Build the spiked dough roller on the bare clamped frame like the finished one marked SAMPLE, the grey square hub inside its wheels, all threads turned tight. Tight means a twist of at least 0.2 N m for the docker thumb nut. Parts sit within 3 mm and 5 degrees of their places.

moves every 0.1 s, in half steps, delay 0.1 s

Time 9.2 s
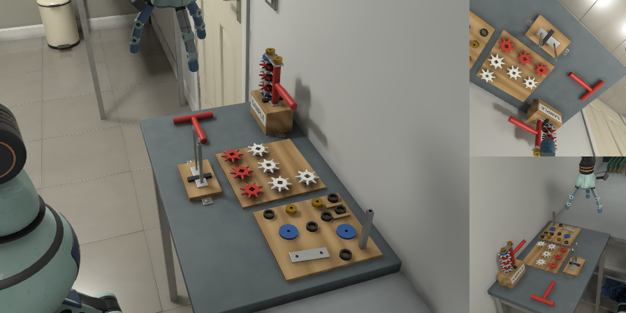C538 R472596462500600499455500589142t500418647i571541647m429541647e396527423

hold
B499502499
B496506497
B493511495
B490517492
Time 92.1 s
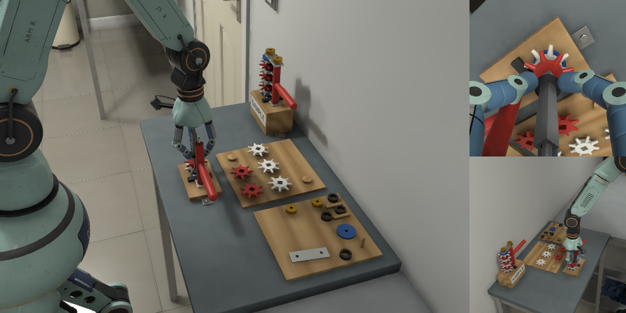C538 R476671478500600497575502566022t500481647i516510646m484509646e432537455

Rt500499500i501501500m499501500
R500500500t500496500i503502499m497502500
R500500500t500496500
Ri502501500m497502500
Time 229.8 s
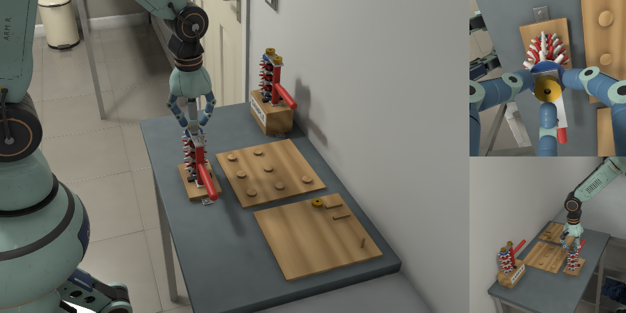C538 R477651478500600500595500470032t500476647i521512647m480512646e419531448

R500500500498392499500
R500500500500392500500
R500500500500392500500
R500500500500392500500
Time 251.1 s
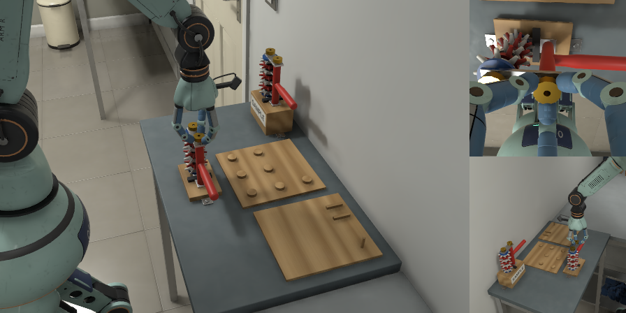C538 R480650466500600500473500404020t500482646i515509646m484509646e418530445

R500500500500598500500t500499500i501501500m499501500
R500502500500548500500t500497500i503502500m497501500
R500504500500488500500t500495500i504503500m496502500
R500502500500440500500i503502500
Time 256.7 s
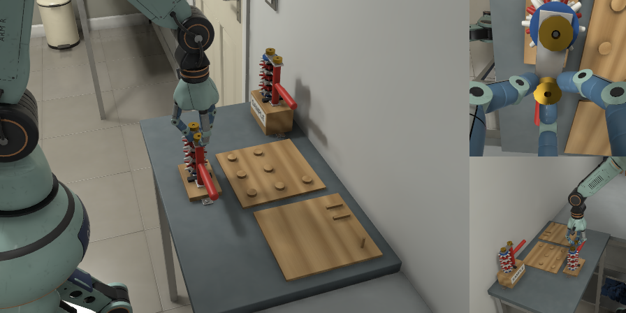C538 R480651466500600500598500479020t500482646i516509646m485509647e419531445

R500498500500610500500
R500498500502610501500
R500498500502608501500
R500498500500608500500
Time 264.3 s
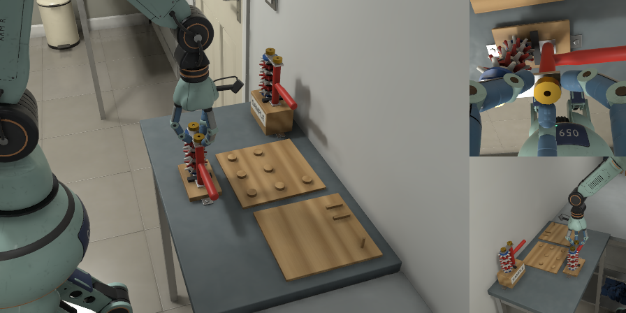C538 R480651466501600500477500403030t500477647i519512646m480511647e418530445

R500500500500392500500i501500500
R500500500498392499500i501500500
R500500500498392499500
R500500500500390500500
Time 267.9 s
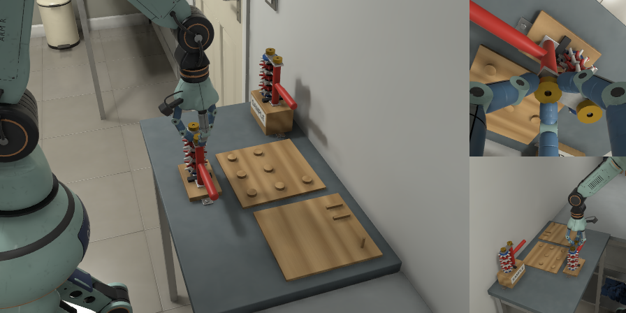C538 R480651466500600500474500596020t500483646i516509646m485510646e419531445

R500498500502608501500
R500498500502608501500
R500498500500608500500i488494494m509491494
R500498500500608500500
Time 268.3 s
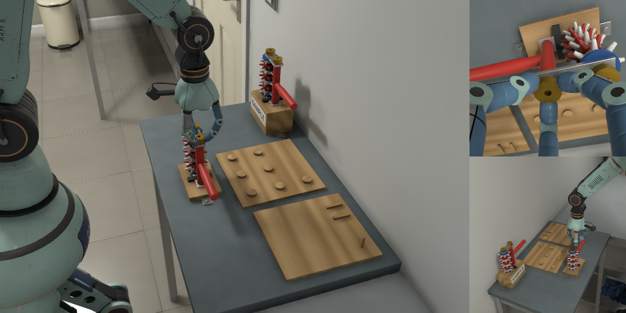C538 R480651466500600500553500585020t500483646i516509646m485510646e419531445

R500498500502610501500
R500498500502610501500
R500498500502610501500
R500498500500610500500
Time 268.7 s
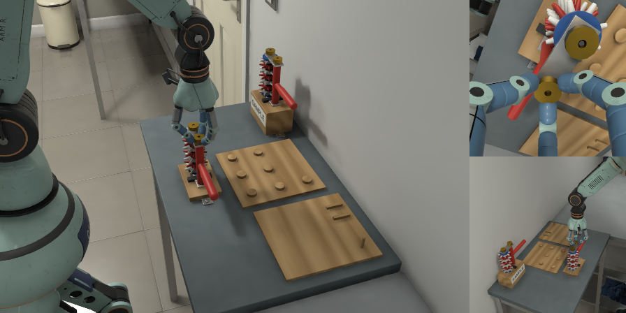C538 R480651466500600500598500520020t500483646i516510646m485509646e419531445

R500498500500610500500
R500498500502608501500
R500498500502610501500
R500498500500610500500
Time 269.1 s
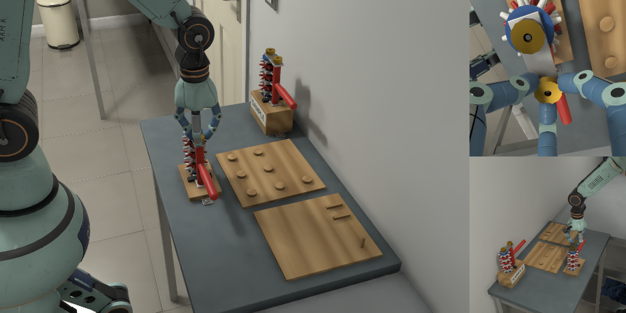C538 R480651466500600500581500442020t500483646i515510646m485509646e419531445

R500498500500610500500
R500498500500610500500
R500498500500608500500
R500498500500608500500
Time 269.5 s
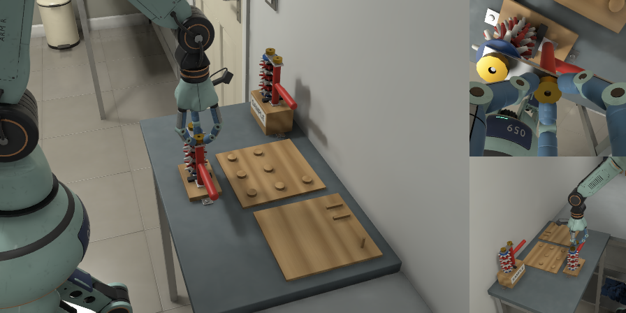C538 R480651466500600500512500401020t500483646i515510646m484509646e419531446

R500498500500608500500t500507497i492494496m508493496
R500498500500610500500t500503499i497498499m503498499
R500498500500594500500t500499500i501501500m499501500
R500498500500518500500t500497500i502502500m497501500
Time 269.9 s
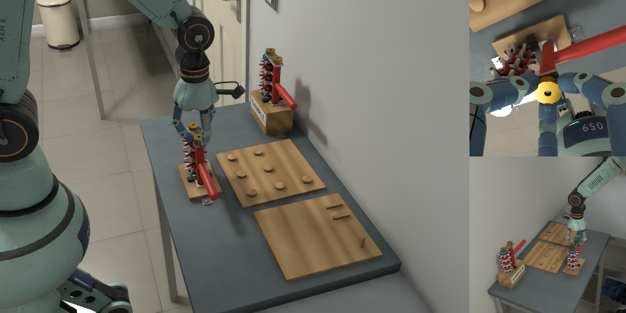C538 R480651466500600500436500423021t500482647i516510646m484509647e419531446

R500498500500438500500t500496500i503502500m496502500
R500500500500398500500
R500502500500390500500t500497500m498501500
R500500500501390498500i501500500
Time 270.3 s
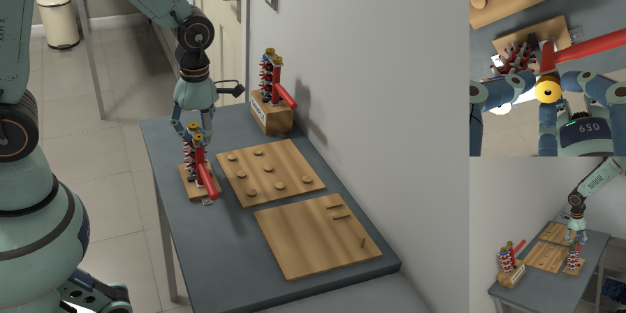C538 R480651466500600500457500410029t500478647i519512646m481511647e419531445

R500500500499392497500i501500500
R498500499498392499500i501500500
R500500500500390500500i501500500
R501500498500392500500
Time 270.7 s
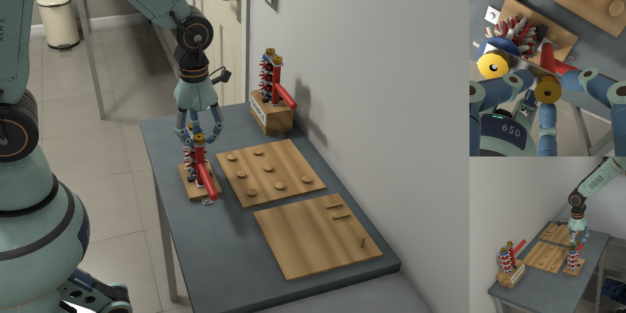C538 R480651466501600500537500407031t500476647i520512647m480512647e418530445

R500500500498392499500
R500500500498390499500
R500500500500392500500
R500500500500390500500
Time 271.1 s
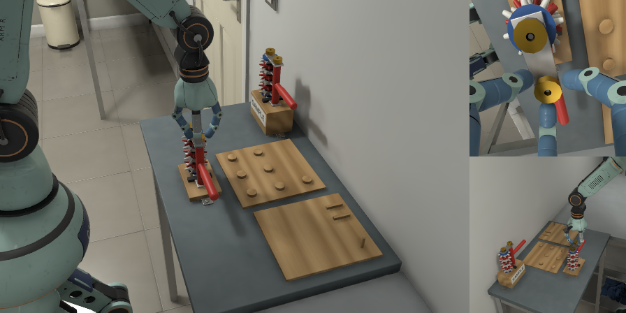C538 R480651466500600500593500463031t500476647i520512647m480512647e418530445

R500500500498392499500
R500500500498392499500
R500500500498390499500
R500500500498390499500
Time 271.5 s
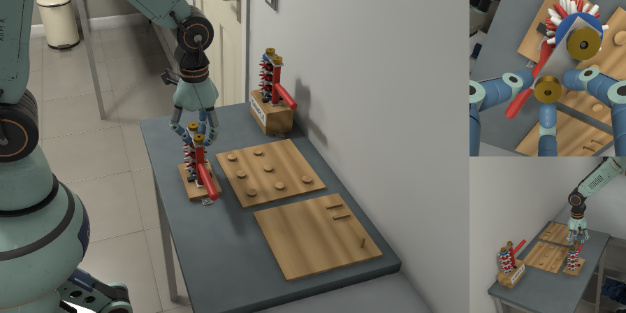C538 R480651466500600500590500543031t500476647i520512647m480512647e418530445

R500500500500392500500
R500500500500392500500
R500500500498390499500
R500500500498390499500
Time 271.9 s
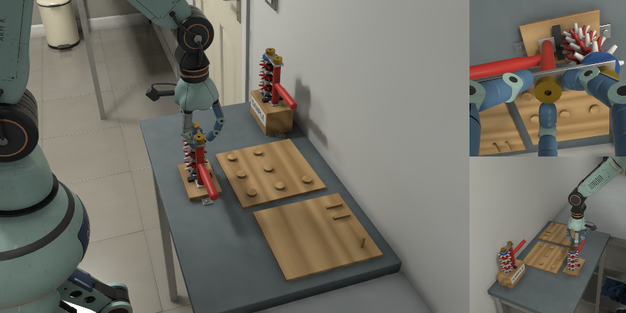C538 R480651466500600501531499595031t500476647i520512647m480512647e419531445

R500500500498390499500
R500500500498392499500
R500500500500392500500
R500500500500390500500
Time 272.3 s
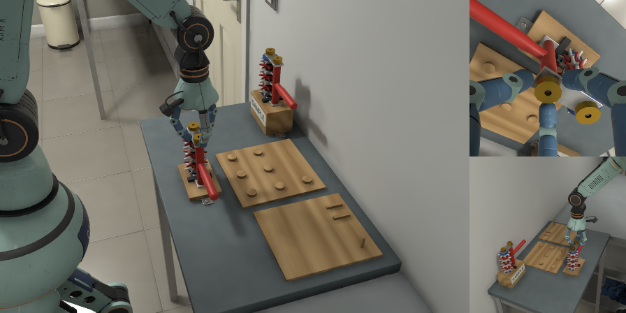C538 R480651466500600500452500587031t500476647i520512647m480512647e419530445

R500500500498390499500t500505500i496497500m504497500
R500500500498392499500
R500500500500398500500t500505500i496497500m505498500
R500500500500436500500t500506500i495498500m502499500
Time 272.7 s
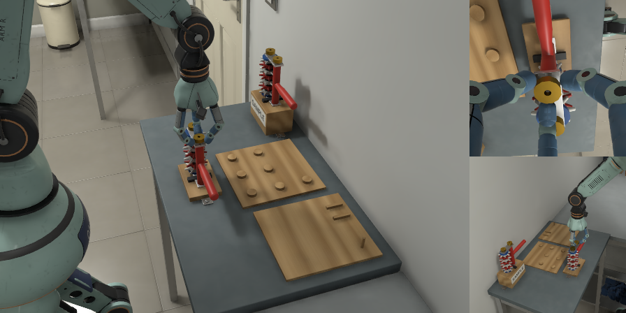C538 R480651466500600500403500524025t500480647i518510647m482510647e419531445

Rt500502499i498499499m502499499
Rt500505498i494496497m507496497
Rt500508495i490493494m512494494
R500500500501508498500t500510495i488491493m513493493
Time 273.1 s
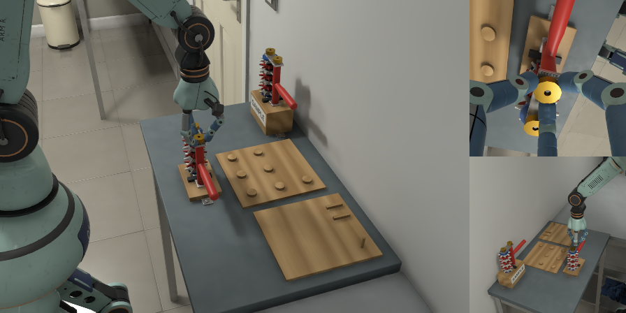C538 R480651466500600500400500496022t500482647i516510647m483509647e419531445

R500500500500546500500
R500498500500586500500i489492494
R500498500502604501500m511492494
R500498500502608501500
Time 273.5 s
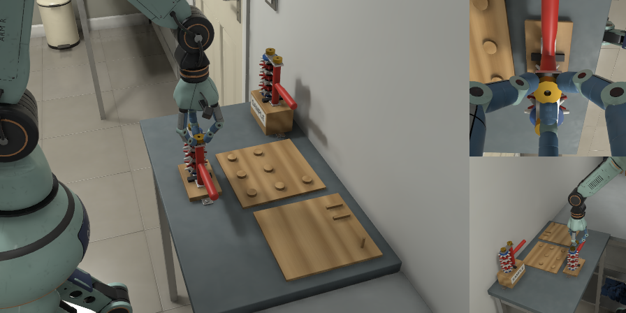C538 R480651466500600500404500529020t500482646i516509646m485510646e419531445

R500498500500608500500
R500498500500608500500
R500498500502608501500
R501498498502608501500m510491494
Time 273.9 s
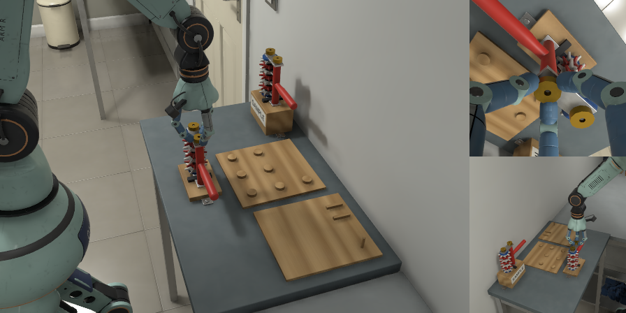C538 R480651466501600500456500590020t500482646i516509646m485510646e419531445

R500498500502608501500
R500498500502610501500
R500498500502608501500
R500498500502608501500
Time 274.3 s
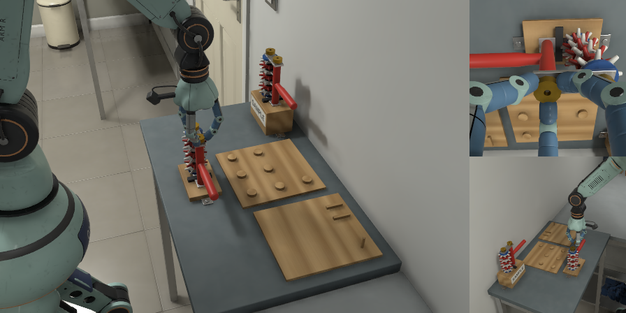C538 R480651466500600500535500594020t500482646i516509646m485509646e419531445

R500498500500608500500
R500498500500608500500m509491495
R500498500502610501500
R500498500502608501500
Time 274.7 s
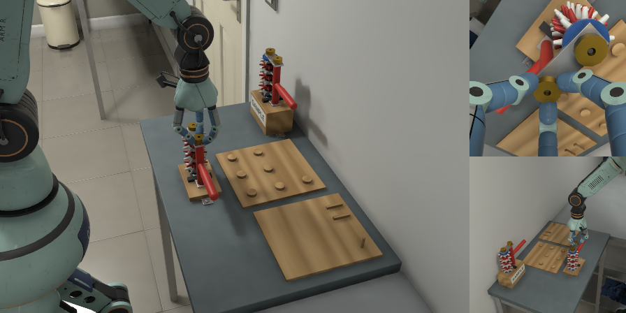C538 R480651466501600500592500539020t500482646i516509646m485509646e419531445

R500498500502608501500
R500498500502610501500
R498498499502610501500
R500498500500608500500
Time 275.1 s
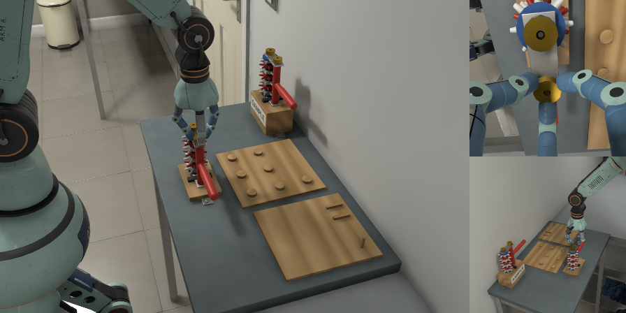C538 R480651466500600500591500459020t500482646i516509646m484509646e419531445

R500498500500610500500
R500498500502610501500
R500498500502610501500m510490494
R500498500500608500500
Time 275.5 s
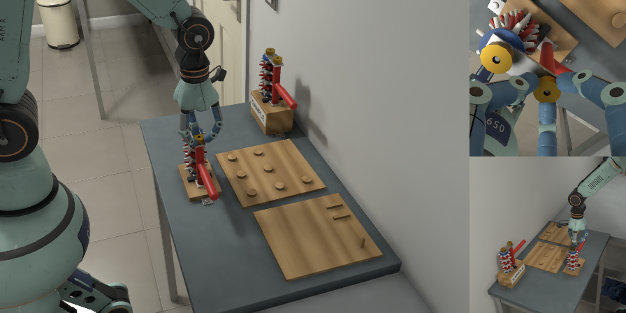C538 R480651466500600500533500406020t500482646i516509646m484509646e419531445

R499498502500608500500
R499498502500608500500t500508497i492495496m507493496
R500498500502610501500t500503499i497498499m503498499
R500498500502596501500t500499500i501501500m499500500
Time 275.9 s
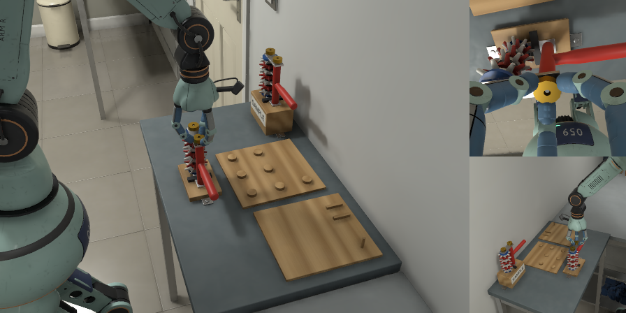C538 R480651466500600500454500411020t500482647i516508646m484509646e419531445

R500498500500518500500t500497500i502503500m496500500
R500500500498438499500t500496500i503504500m495501500
R500500500498398499500
R500500500498392499500m498501500
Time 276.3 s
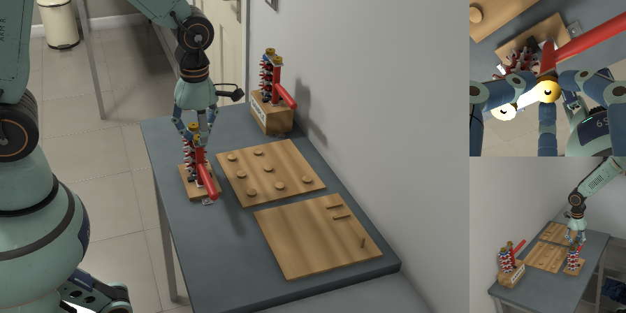C538 R480651466500600500440500420027t500478647i518510646m481510647e419530445

R500500500500390500500m499501500
R500500500500390500500t500499500
R500500500500392500500m500501500
R500500500498390499500
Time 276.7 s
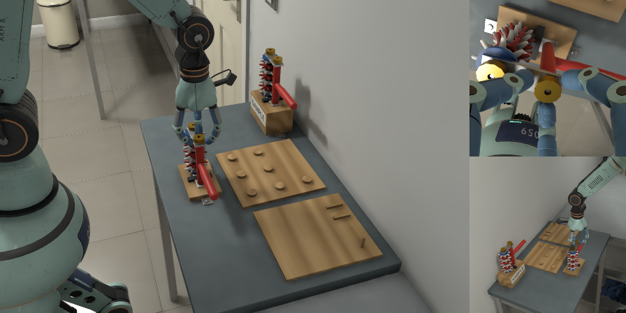C538 R480651466500600500518500402031t500477647i520511647m479511647e419531445

R500500500498392499500
R500500500500394500500
R500500500500392500500
R501500498500390500500
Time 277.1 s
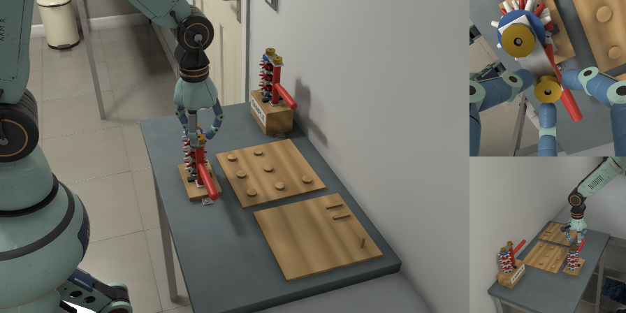C538 R480651466500600500584500445032t500476647i520512647m480512647e419531445

R500500500498390499500
R500500500498392499500
R500500500500390500500
R500500500500390500500
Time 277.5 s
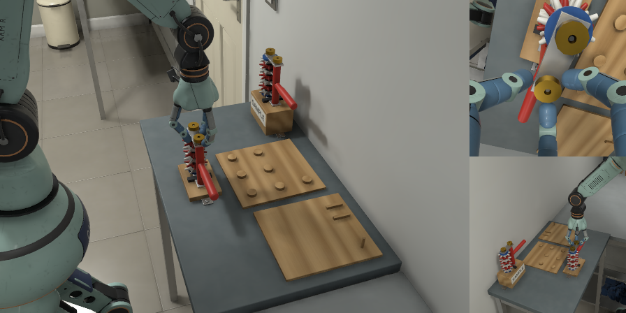C538 R480651466500600500597500524032t500476647i520512647m480512647e418530445

R500500500498392499500
R500500500498392499500
R500500500500392500500
R500500500500392500500
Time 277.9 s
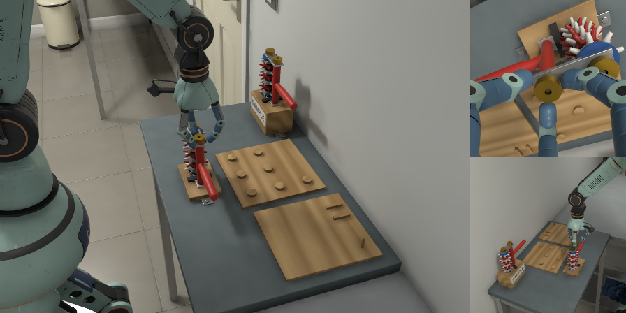C538 R480651466500600500548500588032t500476647i520512647m480512647e418530445

R500500500498392499500
R500500500498392499500
R500500500498390499500
R500500500500392500500
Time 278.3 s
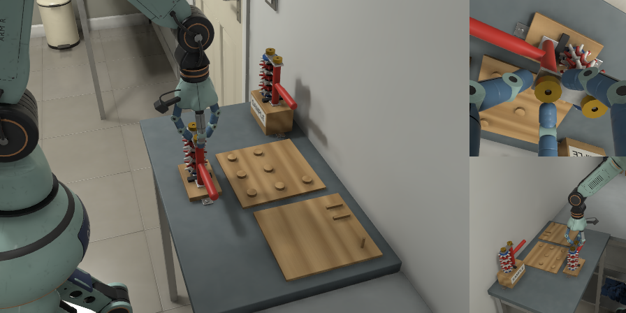C538 R480651466500600500469500595032t500476647i520512647m480512647e419531445

R500500500500392500500
R500500500498390499500t500506500i495498500m505497500
R500500500499392497500
R500500500501400498500t500506500i495497500m505497500
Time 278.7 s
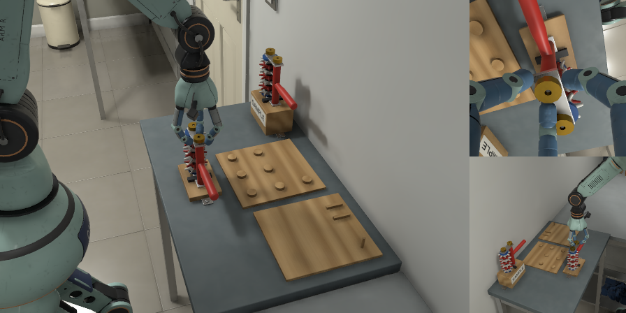C538 R480651466500600500410500543029t500477647i519511647m480511647e419531445

R500500500500438500500t500506500i500499500m505497500
Rt500504498i497498498m504498498
R498500499500496500500t500507496i493495496m509496495
R498500499t500508496i490494495m511495494
